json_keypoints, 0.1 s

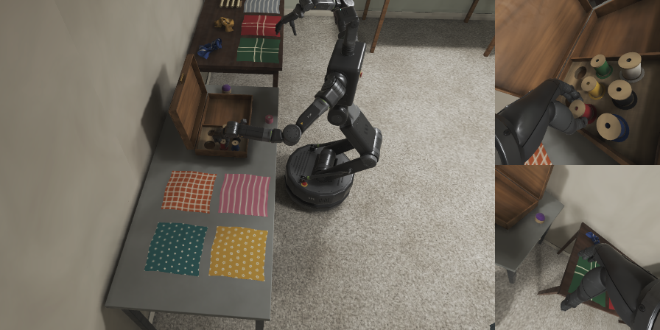R 421 -301 1123, 0 0 -100, 98 17 0, 96, tips 15 -12 123, 21 106 124, 4 106 125, -13 107 122, -28 104 102. L 547 509 871, 0 0 -100, -91 42 0, 29, tips 15 -23 125, 24 -67 126, 6 -67 125, -10 -43 56, -22 -42 51. Base. Camera -55 1702 2336, 22 -58 -78, -94 -34 -2
{"right": {"points": [420.9, -301.1, 1242.6, 363.8, -310.6, 1122.5, 478.1, -290.5, 1122.7], "thumb": [14.9, -12.0, 123.1], "index": [21.1, 105.6, 124.2], "middle": [3.9, 106.3, 125.3], "ring": [-12.6, 106.7, 121.6], "little": [-28.2, 104.4, 102.2]}, "left": {"points": [546.4, 508.3, 990.6, 524.7, 518.9, 870.5, 568.9, 498.3, 870.6], "thumb": [15.3, -23.2, 124.7], "index": [23.9, -67.4, 125.8], "middle": [6.3, -66.5, 124.9], "ring": [-10.0, -43.2, 56.0], "little": [-21.7, -41.6, 50.7]}, "base": [0.0, 0.0, 0.000]}

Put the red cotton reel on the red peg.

{"right": {"points": [420.7, -301.3, 1242.6, 363.7, -310.6, 1122.5, 478.0, -290.6, 1122.8]}, "left": {"points": [546.2, 508.1, 985.5, 531.2, 515.7, 865.5, 562.0, 501.3, 865.6], "thumb": [17.4, -47.2, 117.7], "index": [21.8, -54.2, 121.8], "middle": [5.4, -56.9, 121.2], "ring": [-10.1, -43.5, 55.8], "little": [-21.0, -40.8, 51.6]}}
